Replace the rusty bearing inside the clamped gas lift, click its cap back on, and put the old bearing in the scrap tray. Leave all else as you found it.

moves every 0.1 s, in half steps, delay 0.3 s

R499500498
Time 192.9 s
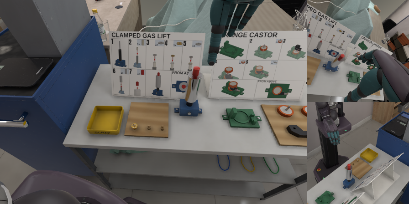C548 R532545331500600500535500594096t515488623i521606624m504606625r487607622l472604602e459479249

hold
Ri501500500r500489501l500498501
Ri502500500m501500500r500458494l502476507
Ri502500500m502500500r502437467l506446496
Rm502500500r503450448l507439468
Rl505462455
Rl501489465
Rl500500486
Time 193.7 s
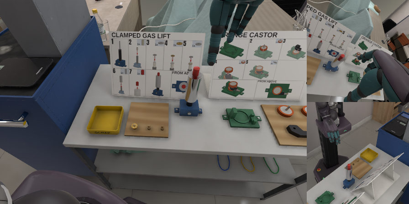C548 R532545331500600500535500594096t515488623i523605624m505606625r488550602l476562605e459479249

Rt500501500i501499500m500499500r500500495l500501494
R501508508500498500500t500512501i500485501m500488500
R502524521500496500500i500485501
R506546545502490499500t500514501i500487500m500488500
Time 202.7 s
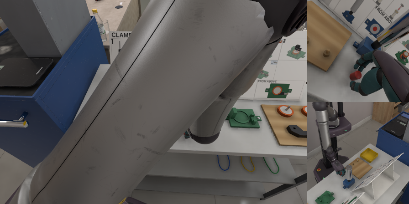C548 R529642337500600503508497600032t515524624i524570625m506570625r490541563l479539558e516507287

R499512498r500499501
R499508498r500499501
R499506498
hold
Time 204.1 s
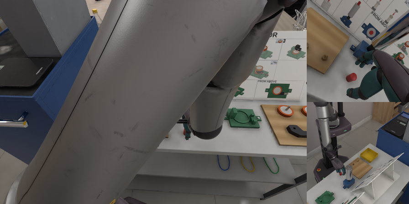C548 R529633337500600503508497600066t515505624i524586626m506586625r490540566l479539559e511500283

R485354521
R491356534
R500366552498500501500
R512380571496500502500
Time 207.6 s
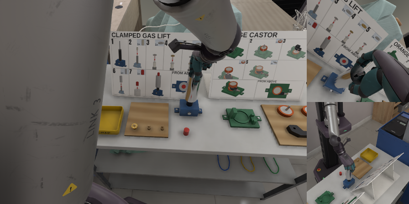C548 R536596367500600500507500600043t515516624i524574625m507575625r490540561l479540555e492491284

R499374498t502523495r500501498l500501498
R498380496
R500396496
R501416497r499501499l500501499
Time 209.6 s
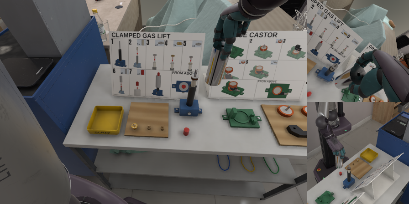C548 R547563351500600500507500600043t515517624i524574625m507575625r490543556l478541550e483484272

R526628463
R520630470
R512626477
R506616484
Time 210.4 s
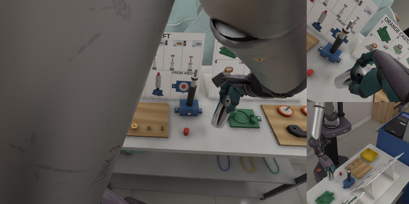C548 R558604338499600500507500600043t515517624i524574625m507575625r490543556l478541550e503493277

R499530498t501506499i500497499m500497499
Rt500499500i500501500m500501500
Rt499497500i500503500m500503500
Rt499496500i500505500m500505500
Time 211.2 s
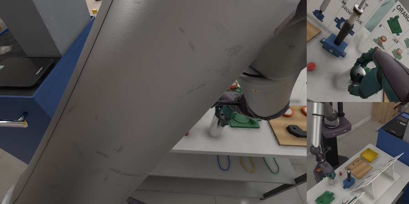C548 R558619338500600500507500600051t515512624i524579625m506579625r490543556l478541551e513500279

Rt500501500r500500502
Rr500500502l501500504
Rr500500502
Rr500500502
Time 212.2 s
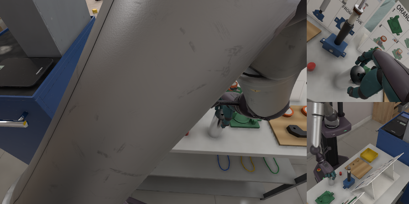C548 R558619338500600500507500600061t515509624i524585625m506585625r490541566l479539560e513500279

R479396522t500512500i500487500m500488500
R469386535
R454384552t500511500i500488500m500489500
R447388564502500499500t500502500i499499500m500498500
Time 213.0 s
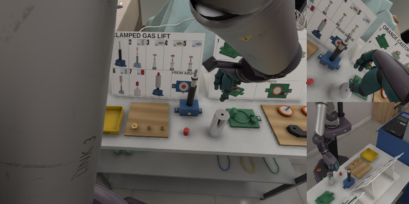C548 R552593346500600501507499600036t515521625i524572625m506572625r490540566l479539560e495489277

R445502565t500498500i500502500m500501500
R460528545
R478544525502500499500i500501500
R490554508
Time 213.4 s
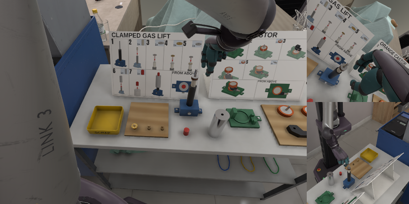C548 R541582360500600502507498600026t515527624i524568625m506568625r490540565l479539559e486487279

R496556502
R499550498
R499538498
hold
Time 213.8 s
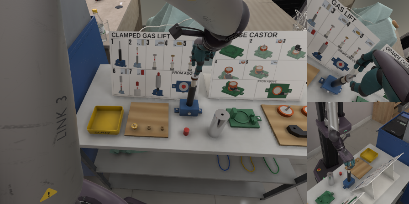C548 R536588366500600502507498600032t515523624i524571625m506570625r490540566l478539560e487488283

hold
hold
R501500497
hold
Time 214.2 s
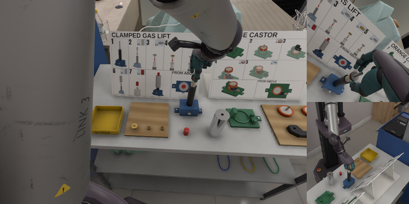C548 R535595366500600502507498600032t515523624i524571626m506570625r490540566l478539560e491490285

Rt500504501i500495500m500496501
hold
R499498498t500505500i500494500m500495500
Rt500506500i500494500m500494500
Rt500506500i500494500m500494500
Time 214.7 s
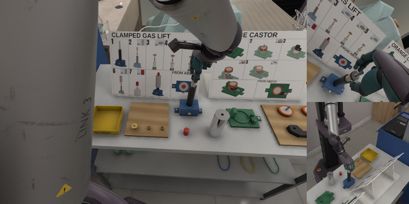C548 R536595366500600502507497600027t515525625i524567626m506568626r490540566l478539560e491490285

Rt500502500i500494500m500494500
Rt500503499i500498499m500498499
Rr500500498l501500498
R499498498
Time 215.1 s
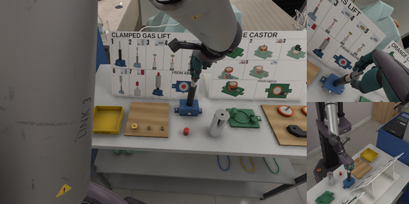C548 R536595366500600503507497600019t515528625i524562626m506562626r490540566l478539560e491490285

R499484498m500499499r500500498
R499472498
R499464498r500501499l500501499
R499466498
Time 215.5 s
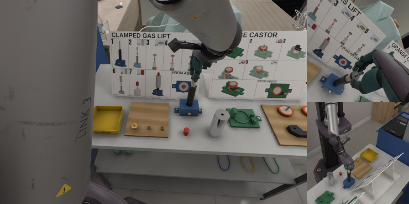C548 R536595366500600502507498600019t515528625i524562625m506563626r490540564l479539558e491490284

R499476498
hold
hold
hold
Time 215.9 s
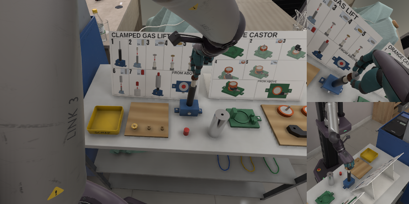C548 R536589366500600503507497600019t515528625i524562625m507563625r490541563l479540557e488489283

R499480498
R498464494
R481458482
R459470465
R433502444
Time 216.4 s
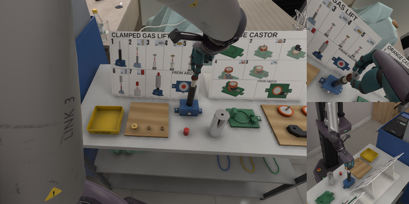C548 R535588366500600502507498600019t515528625i524562625m507563625r490541563l479540557e487488282

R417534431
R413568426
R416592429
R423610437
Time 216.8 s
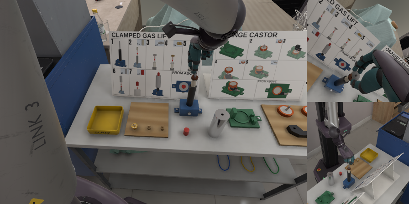C548 R530584362500600503507497600019t515528625i524562625m507563625r490541563l479540557e482485277

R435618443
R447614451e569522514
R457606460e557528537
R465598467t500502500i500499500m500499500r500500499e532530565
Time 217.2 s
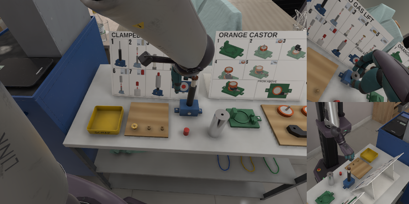C548 R515599350500600503507497600019t515528625i524562625m507563625r490541563l479540557e484484272

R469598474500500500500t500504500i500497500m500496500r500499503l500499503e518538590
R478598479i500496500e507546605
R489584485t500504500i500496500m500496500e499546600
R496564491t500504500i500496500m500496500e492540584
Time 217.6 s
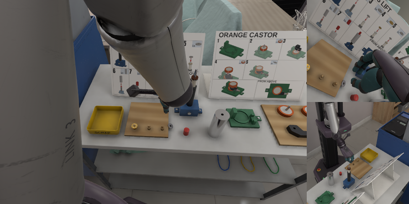C548 R508615344500600503507497600014t515532624i524561625m506561625r490541563l479540557e490487277

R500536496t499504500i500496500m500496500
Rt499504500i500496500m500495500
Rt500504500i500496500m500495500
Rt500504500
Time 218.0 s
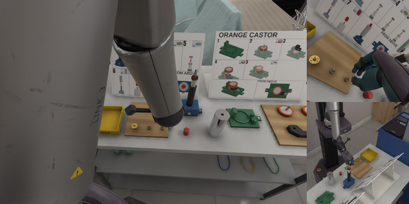C548 R505630342499600502507498600005t516536624i524556625m506557625r490540566l479539560e491495293

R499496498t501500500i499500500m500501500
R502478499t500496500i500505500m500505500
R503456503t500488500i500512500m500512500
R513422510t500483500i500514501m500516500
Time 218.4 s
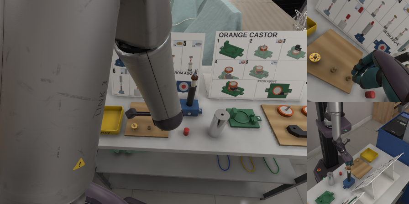C548 R505632342500600503507497600000t515541625i524551625m507551625r490540566l479539560e491496296

R520396516t500485500i500515500m500515500
R532380524i500510500
R539378527
R547380534t500499500
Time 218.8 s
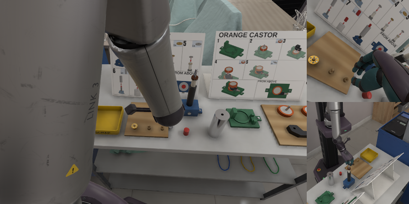C548 R506626342500600503507497600017t515530625i524562626m507562625r490540566l479539560e489492290

R550382537
R557384543
R563390547
R573402554
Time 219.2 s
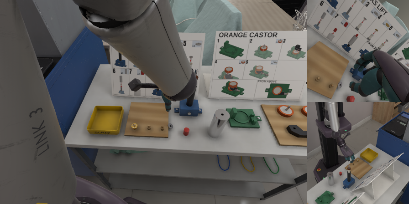C548 R513604348500600503507497600035t515521624i524572626m507572625r490540566l479539560e481484274

R579416560e504510535
R578446562
R572478559
R553514543
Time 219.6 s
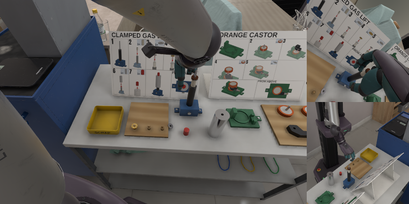C548 R522588355500600503507497600035t515522624i524572626m507572625r490540566l479539560e478483273

R534538525
R517554510
R505560502
R500558500
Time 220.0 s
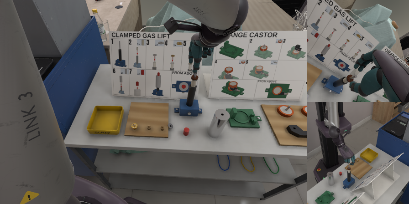C548 R534583366500600502507498600035t515522624i524572626m507572625r490540566l479539560e484487283

R499548498
R499532498
hold
hold
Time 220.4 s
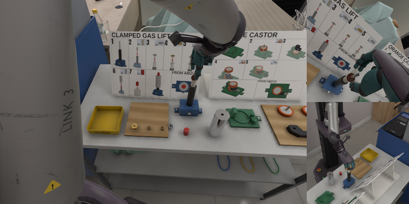C548 R536593367500600502507498600035t515522624i524572626m507572625r490540566l479539560e488490286

hold
hold
Rt500506500i500494500m500495500
hold
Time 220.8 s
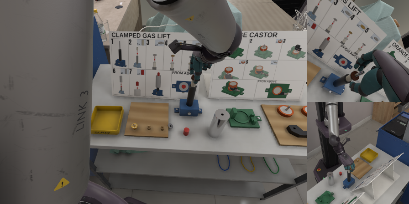C548 R536596367500600503507497600035t515522624i524572626m507572625r490540566l479539560e490491287

Rt500506500i500494500m500495500
Rt500505500i500494500m500495500
Rt500505500i500494500m500495500
Rt500499500i500494500m500495500
Ri500499500m500495500
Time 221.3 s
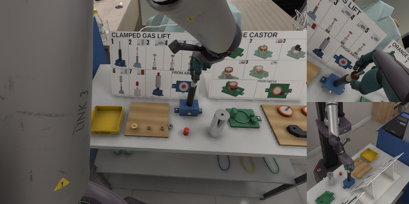C548 R536596367500600503507497600023t515527625i524565626m507566625r490540566l479539560e490491287

Rt500506498i499497499m500499499
Rt501513497i499497498m500499498r500501498l500500498
Rt501512498r500500497l501500497
R499492498t501509498i499496499m499497499
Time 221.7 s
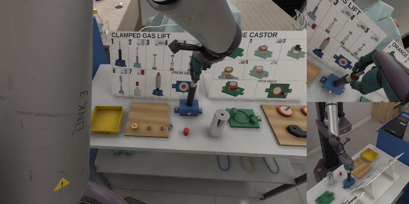C548 R536596367500600503507497600020t515526625i524561626m507561626r490540566l479539560e489491287

R499472498r500500497l501501497
R500452500r500500497
R499438498
R495438498t501510498i500495499r500500497l500500498
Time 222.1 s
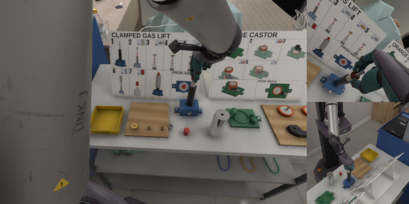C548 R536596366500600503507497600018t515530624i524562626m506563625r491540563l479539557e489491287

R482450494500498500500i500495498m500496498l500500498
R458470492500494500500i499494498r499500497l500500498
R427500485500490500500m500495498r499501498l500501498
R395524481500488500500t500510497i499497499
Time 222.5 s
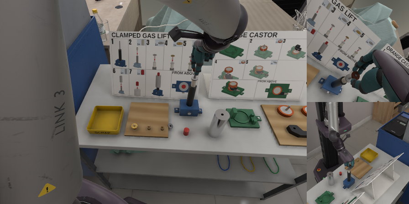C548 R535587367500600503507497600017t515530624i524561626m506563625r491540560l479540554e486488284

R375544477500486500500r500501499
R368554475500484500500m500495498r500501499l500501499
R368562475500484500500i499496499m500494498
R368564475500484500500r500501499
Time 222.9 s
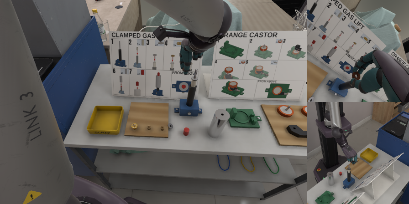C548 R520588364500600503501497600016t515531624i524560625m506563625r490541557l479541552e480485279

R370566474500484500500e494500500
R374566475500486500500e503504507
R383562475500486500500e514508513
R393558478500488500500
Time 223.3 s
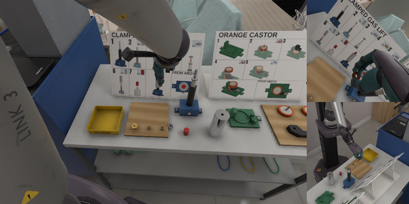C548 R498598361500600503492497600016t515531624i523560625m506563625r490542556l478542551e478484277

R399556477498488501500e506512530
R404556478498488501500e474512546
R405558479498488501500
R398564480500488500500
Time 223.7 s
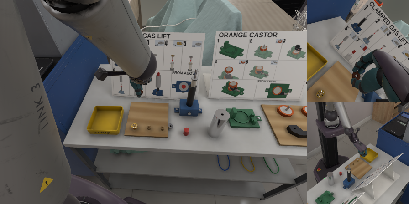C548 R480608358500600503485497599015t515531624i523560625m506563625r490542556l478542551e480485280

R392570480502488499500
R399574482502488499500
R415572484502490499500e394544577
R443562487e405544564
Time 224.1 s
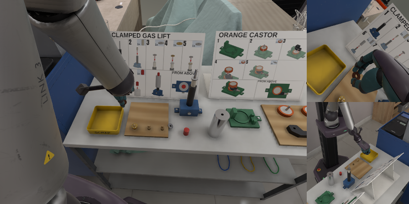C548 R463619354499600502477498597015t515531624i523560625m506563625r490542556l478542551e470488291

R466548491502496499500e421538549
R485528495e451526529
hold
R499504498t499509498r500501500
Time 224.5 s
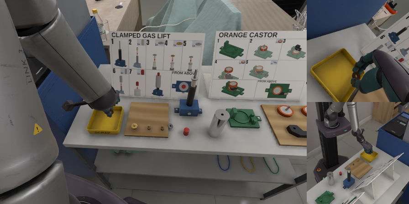C548 R451630353499600502473498596015t515531624i523560625m506563625r490542556l478542551e454495302

hold
hold
hold
R501514497e483514516
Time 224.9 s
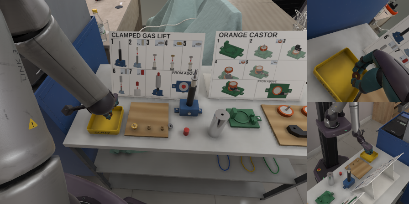C548 R450632352499600503473497596015t515531624i523560625m506563625r490543556l478542551e451497304

R501532497e466532532
R501548497e450550545
R501556497e442558548
R501548497e448554541
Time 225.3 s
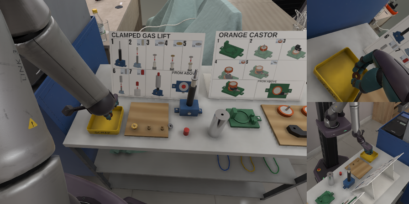C548 R450633352499600503473497596015t514531624i523560625m506563625r490543556l478542551e451497304

R501538497t500507498i500498499m500495498e459544530
R502522499t500502500i500499500m500498500e473528518
Rt500499500i500501500m500501500e487514510
Rt500497500i500503500m500503500
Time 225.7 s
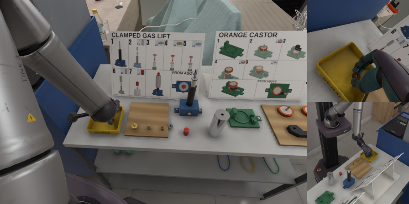C548 R450642352499600502473497596015t514531624i523560625m506563625r490543556l478542551e441507313

Rt500495500i500505500m500505500
Rt500491500i500510500m500508500r500499502l501498502
Rt500491500i500508500m500506500r500498506l500499503
Rt501491500m500502500r500499504l500498506
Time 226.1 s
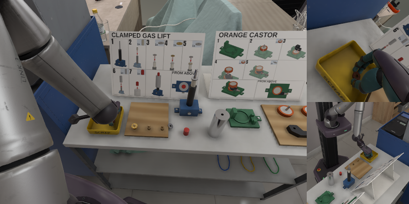C548 R450643353499600503473497596020t515529624i523563625m506566626r490543556l478542551e439509314

Rt501493500r500499503
Rr500500502l500500503
Rl501500502
Rt500497501r500500502
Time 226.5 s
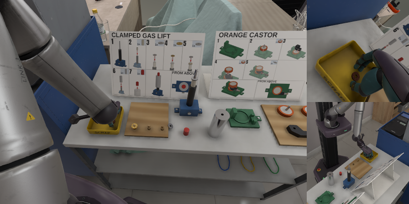C548 R450644353499600503473497596033t515522624i523570625m506571626r490541561l478539557e439509314

Rt500498501r500500502
Rr500500502l500500501
Rt500499501r500500502
R500490496
R500470496t500499501r500499501e489478474
R503448497t500501500e485460454
R505432496t500502500e485450439
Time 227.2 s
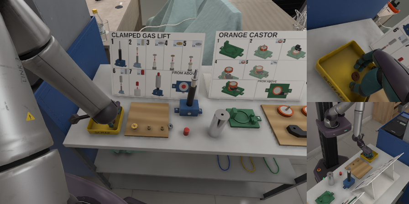C548 R450643353499600503473497596034t515521624i523570625m506571626r490541565l479539559e439508314

R520432491500508500500t500501499i500501500m500501499e499448440
R545442483500518500500m500501500
R577458472500530500500
R604478465500540500500
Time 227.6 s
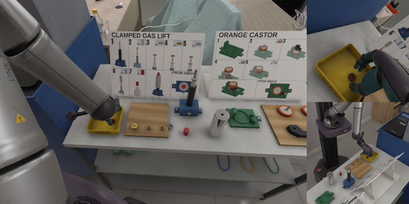C548 R451635352499600503473497596034t515522625i523571625m506571626r490540566l479539559e437501305

R614496461500542500500
R606512462500540500500
R581520470500530500500e517524536
R552528478499520498500e510530539
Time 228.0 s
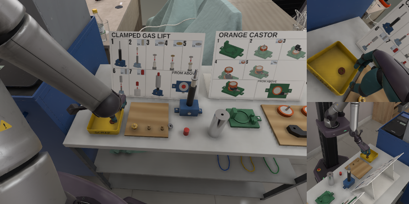C548 R461629349500600503486497599035t515522624i524571625m506572626r490540566l479539559e440497302

R528524488e502526532
hold
R506506498500502500500
hold
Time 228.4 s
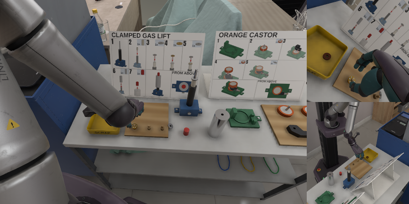C548 R476633344500600502506498600035t515522624i524571625m506572626r490540566l479539559e444502308

hold
hold
R499514498m500499499
R499528498t500505500i500498500m500497499r500500499
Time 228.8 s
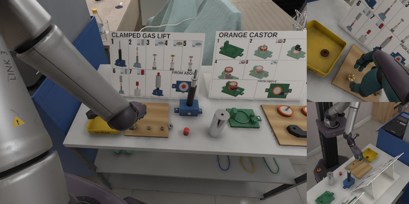C548 R477634344500600502507498600035t515522624i524571625m506572626r490540566l479539559e443503309

R499534498t500500501i500501500m501500500r499500500
R500530500t500504500i500499500m500498500
R502520499t500499500m500500501r500500501
R501510497
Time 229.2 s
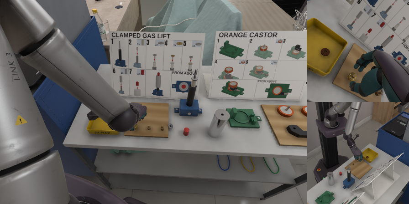C548 R477638344500600502507498600031t515524624i524571625m506570625r490540565l479539559e442507313

Rm500501500
hold
hold
Rt500505500i500496500m500495500
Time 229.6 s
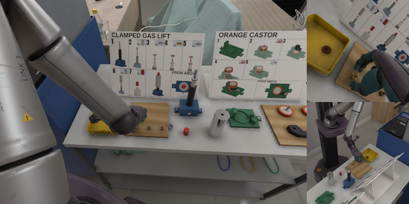C548 R477640344500600502508498600032t515523624i523570625m506570626r490540566l479539559e442509316

hold
Ri500496500m500495500
Rt500504500i500496500m500495500
Rt500504500i500496500m500495500
Rt500504500i500496500m500495500
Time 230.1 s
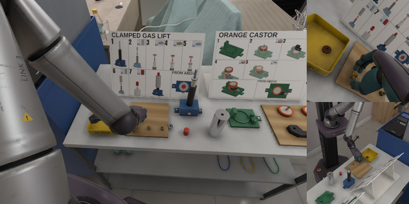C548 R477640344500600502507498600023t515527624i523566625m506566625r490540566l479539559e441510316

Rt500499500i500495500m500500499
Rt500502499i500499500m500498499
Rt500507498i500499499m500496498r500500499
Rt501512497i499499499m500495499r500500497l501500497
